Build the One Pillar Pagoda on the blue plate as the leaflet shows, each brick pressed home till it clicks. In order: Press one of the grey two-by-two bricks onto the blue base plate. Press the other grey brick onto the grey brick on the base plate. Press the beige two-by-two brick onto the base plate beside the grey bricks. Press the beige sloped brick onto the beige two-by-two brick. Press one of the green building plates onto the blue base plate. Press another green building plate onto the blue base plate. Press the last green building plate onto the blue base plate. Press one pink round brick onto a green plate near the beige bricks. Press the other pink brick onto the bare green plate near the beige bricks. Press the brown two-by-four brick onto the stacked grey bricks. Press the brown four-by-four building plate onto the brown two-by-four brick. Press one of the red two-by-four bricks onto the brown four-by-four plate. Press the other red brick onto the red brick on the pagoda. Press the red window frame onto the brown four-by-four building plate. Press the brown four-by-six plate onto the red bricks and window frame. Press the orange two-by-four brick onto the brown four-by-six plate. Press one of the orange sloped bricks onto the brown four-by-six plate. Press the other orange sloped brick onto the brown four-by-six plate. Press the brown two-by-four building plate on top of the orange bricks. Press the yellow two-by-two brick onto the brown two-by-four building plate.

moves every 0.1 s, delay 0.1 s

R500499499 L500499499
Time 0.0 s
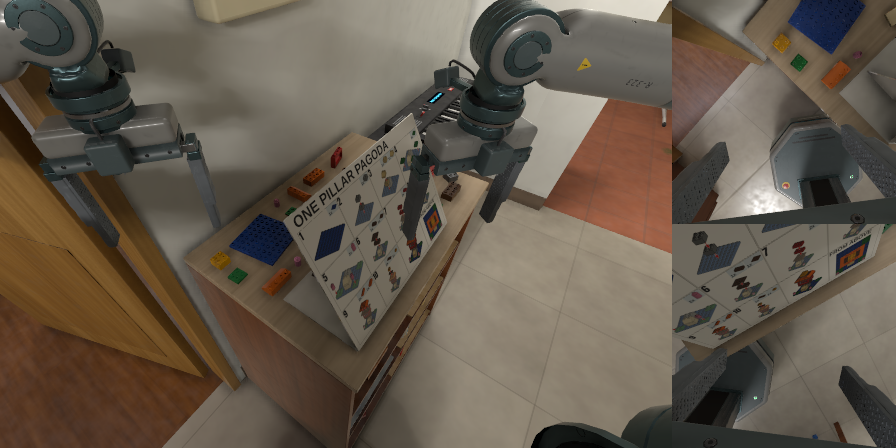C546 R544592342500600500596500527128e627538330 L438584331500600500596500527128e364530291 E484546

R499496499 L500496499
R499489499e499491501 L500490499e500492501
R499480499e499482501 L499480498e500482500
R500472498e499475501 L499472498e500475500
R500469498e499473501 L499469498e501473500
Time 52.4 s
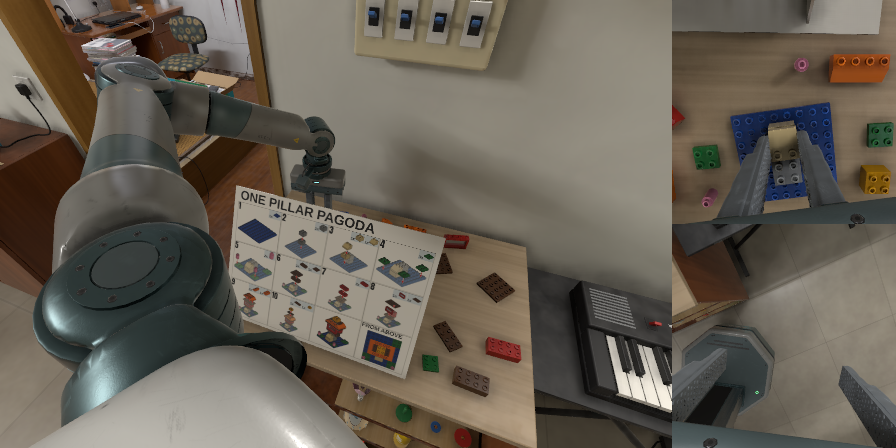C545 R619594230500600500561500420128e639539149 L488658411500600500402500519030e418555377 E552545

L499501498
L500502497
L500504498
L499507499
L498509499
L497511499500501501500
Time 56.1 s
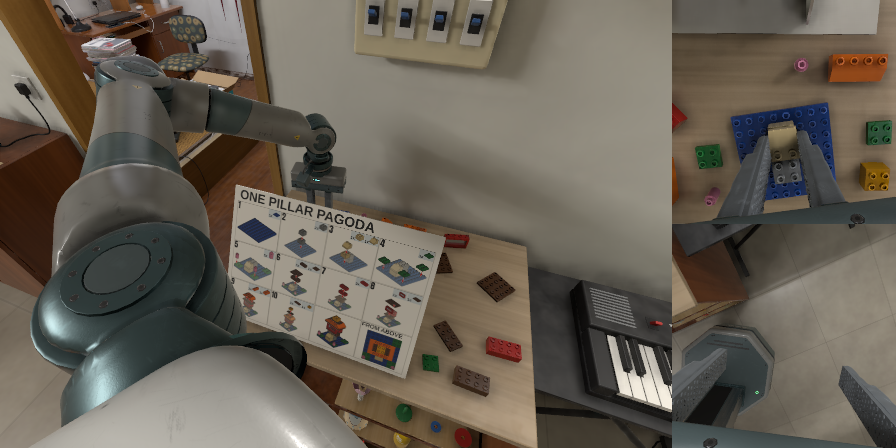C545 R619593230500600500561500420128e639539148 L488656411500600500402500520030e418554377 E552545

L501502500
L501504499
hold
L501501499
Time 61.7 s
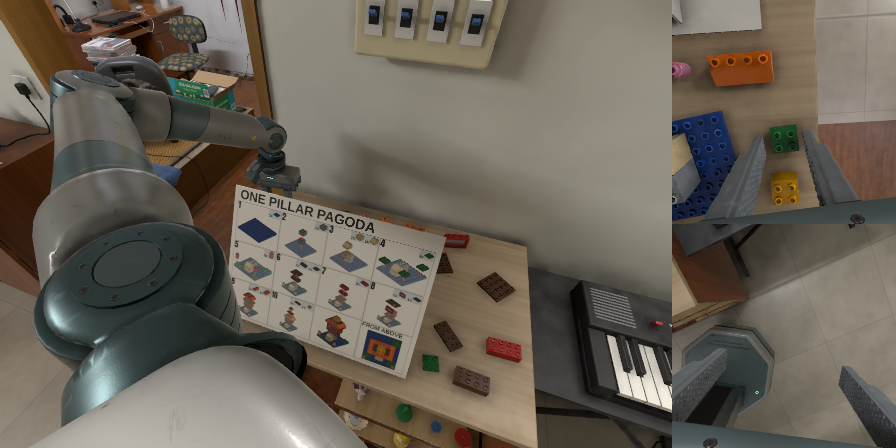C545 R619593230500600500561500420128e639539148 L459663422500600500404500527044e406555369 E552545

hold
hold
hold
L500499499500501500460
L500499499500501500460
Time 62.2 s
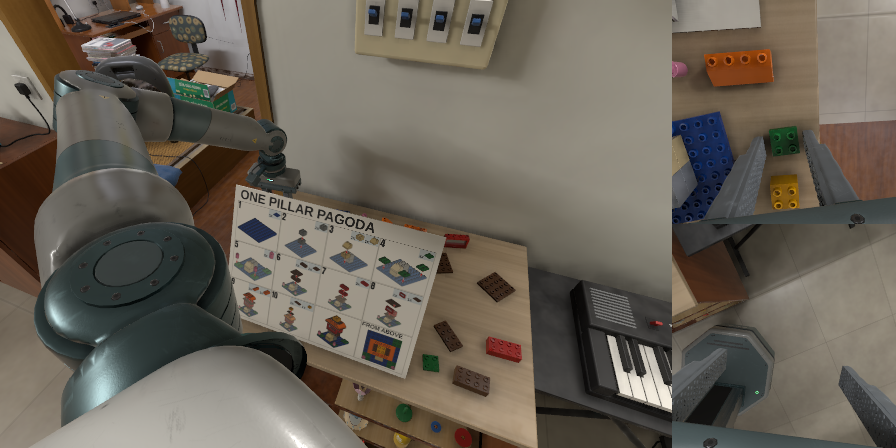C545 R619593230500600500561500420128e639539149 L459664422500600500404500527044e406555370 E552545

L500499499500500500460
hold
L500490498
L502474497
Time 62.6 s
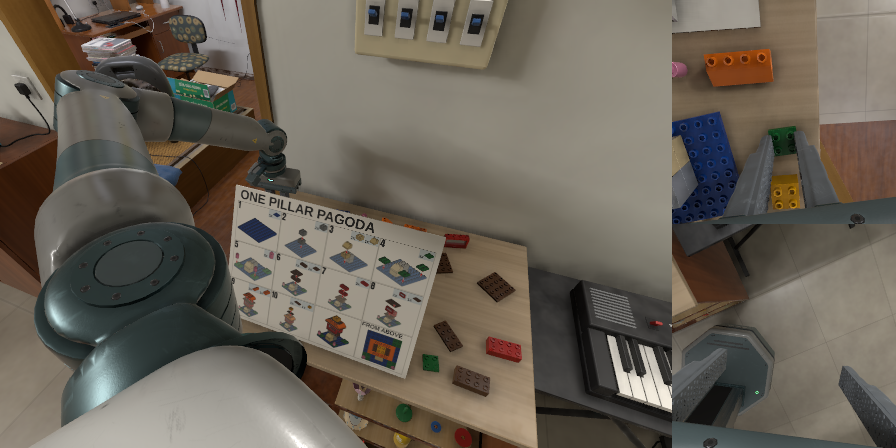C545 R619593230500600500561500420128e639539149 L459665422500600500404500527025e406555370 E552545

L511462490500498500500
L526459480500497500500
L538469471500496500500
L544485468500495500500
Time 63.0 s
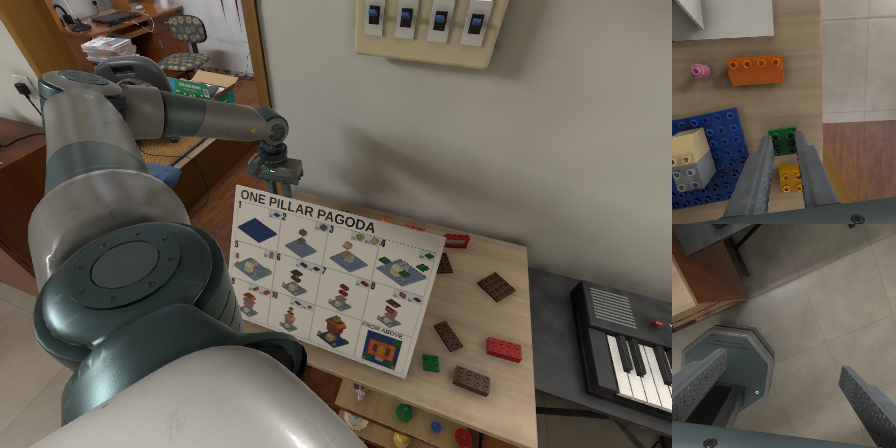C545 R619593230500600500561500420128e639539148 L462655420500600500403500525025e403554368 E552545

L537504472
L525521481499497500500
L511524490
L503516496500499500500
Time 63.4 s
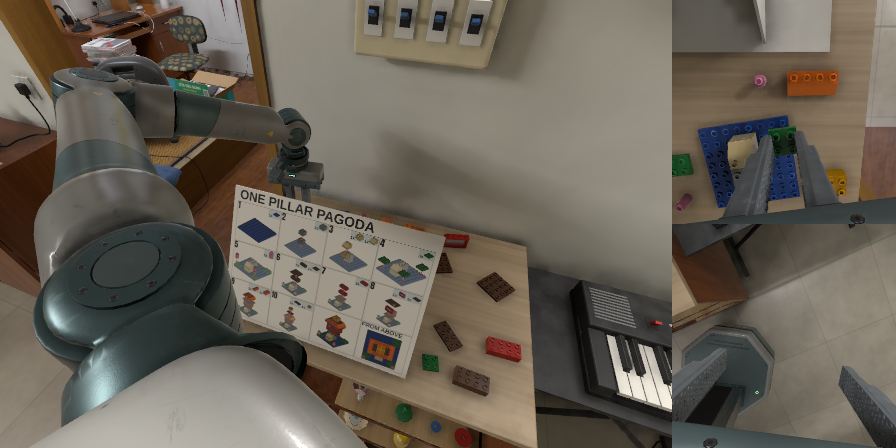C545 R619593230500600500561500420128e639539149 L475654411500600500402500521025e407554371 E552545

hold
hold
hold
hold
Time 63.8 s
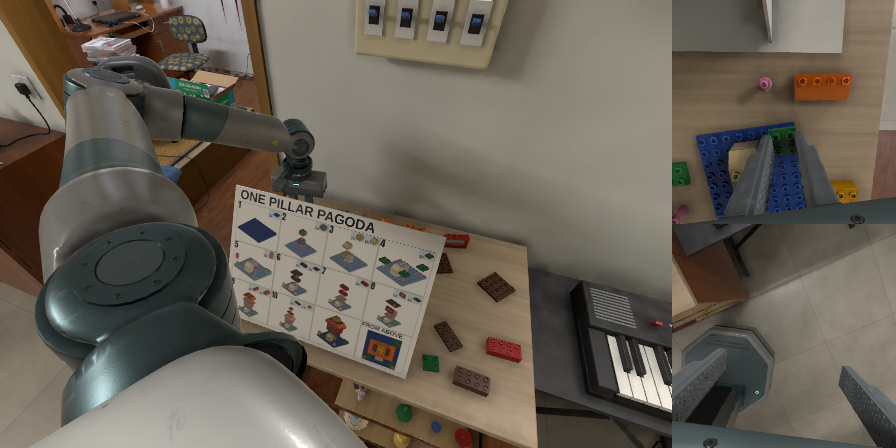C545 R619593230500600500561500420128e639539148 L476658410500600500402500520025e409555372 E552545

L501504500
L501509500
L500511500
L500510500
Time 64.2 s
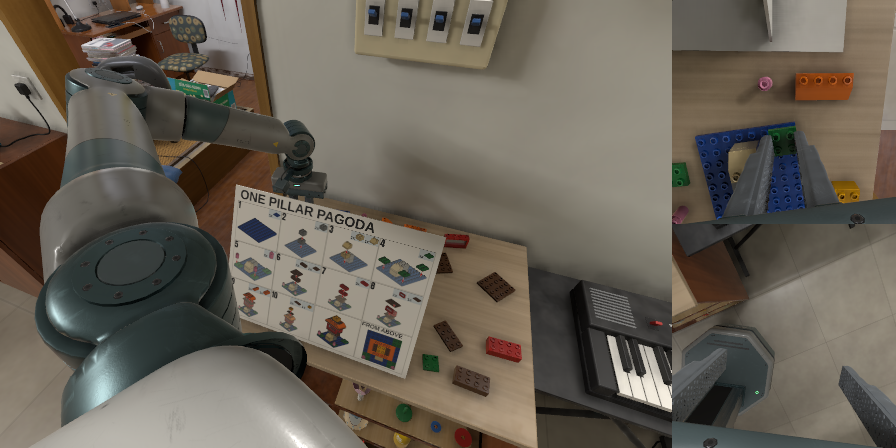C545 R619593230500600500561500420128e639539149 L477659410500600500402500520025e410555372 E552545

hold
L500502500
L499500499
L498500499
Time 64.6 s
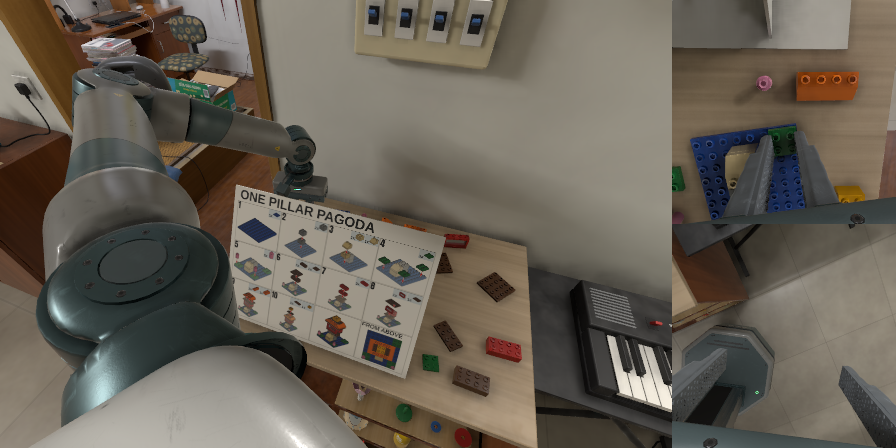C545 R619593230500600500561500420128e639539149 L477662410500600500402500520025e411555373 E552545

L499500498
L500501497
L499504498
L499507499
L498510500
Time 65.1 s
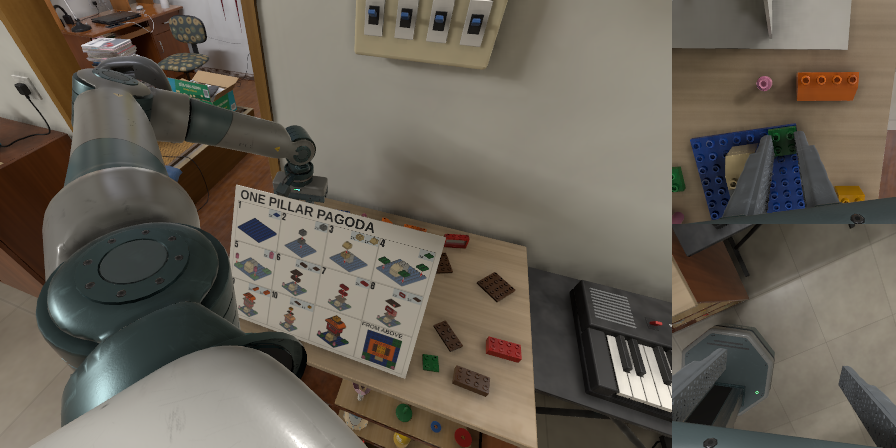C545 R619593230500600500561500420128e639539149 L477662410499600500402499520025e411555373 E552545

L497512500499500499500
L497513500
hold
hold
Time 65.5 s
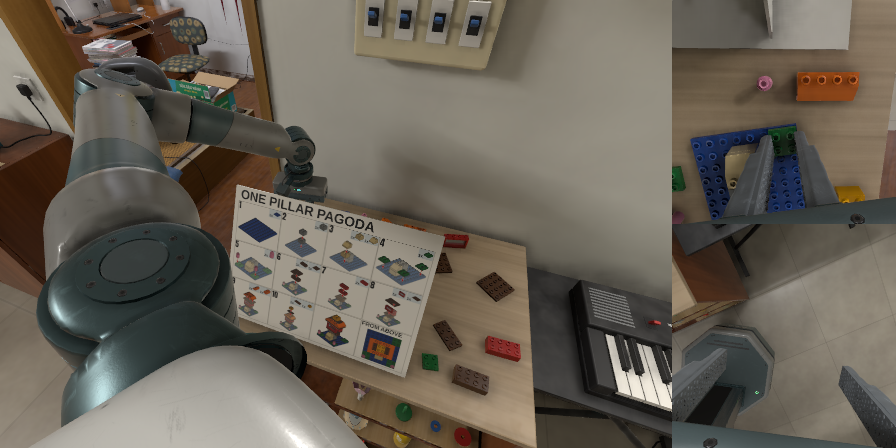C545 R619594230500600500561500420128e639539150 L477662411500600500402500520025e411556374 E552545

L498506499
L500498499500500500500
L501494499
L501495499
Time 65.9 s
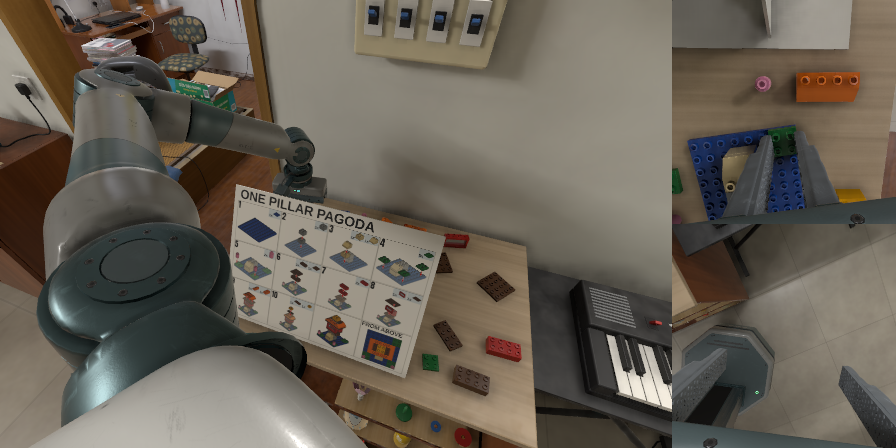C545 R619593230500600500561500420128e639539149 L476663410500600500402500520025e411556373 E552545

hold
L498498499
L499498498
hold
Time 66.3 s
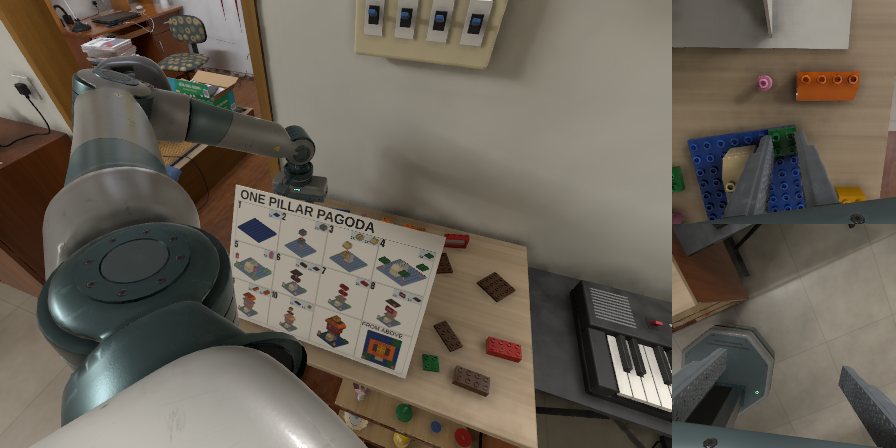C545 R619593230500600500561500420128e639539149 L477662410500600500402500520025e411555373 E552545

L501499498
L502499500
L501502500
L499505500
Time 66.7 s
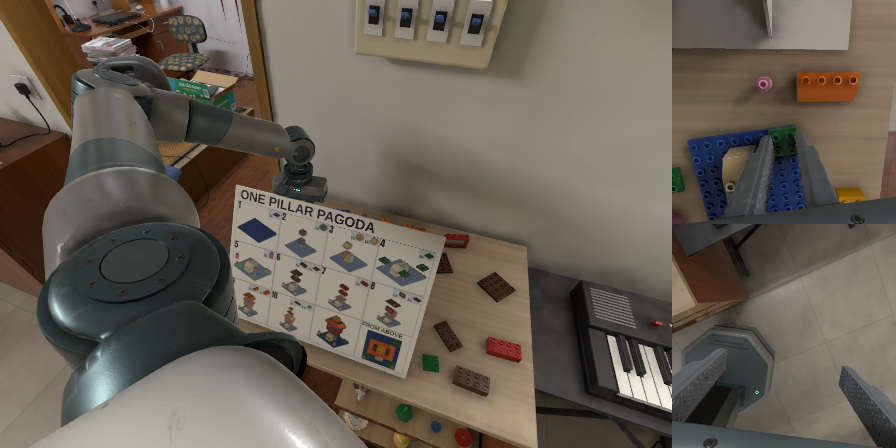C545 R619593230500600500561500420128e639539148 L477662410500600500402500520025e411555373 E552545

L497507499
L497506499
L497507499
hold
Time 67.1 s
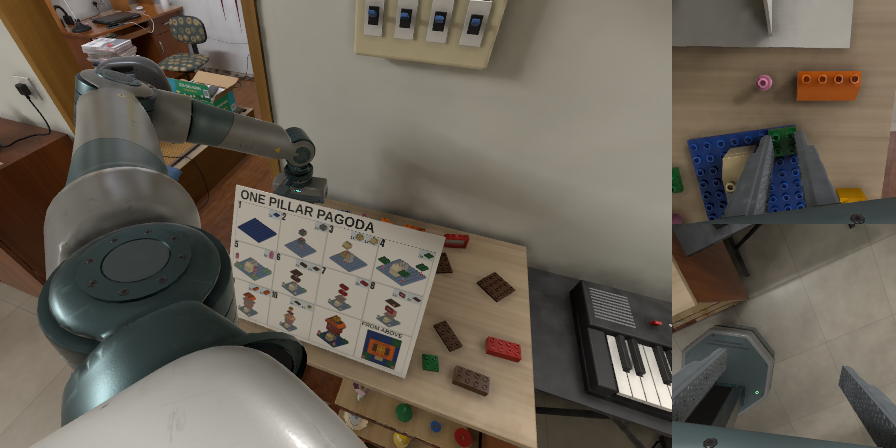C545 R619593230500600500561500420128e639539149 L477663411500600500402500520025e411556374 E552545

hold
L499503499
L500500499500500500510
L500499499
hold
